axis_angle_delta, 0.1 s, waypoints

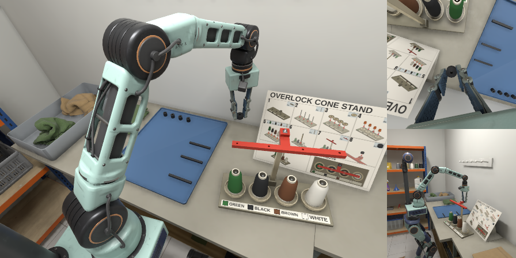R 529 -251 244, 1 -1 -100, -42 91 -1, 26. Base. Camera -94 -318 757, 67 29 -68, 29 -95 -11

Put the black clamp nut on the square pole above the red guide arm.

position: -3.7 -4.4 4.8; rotation: 0.00 0.03 1.00 13.0; gripper: 0.2
base: 0.0 0.0 0.0
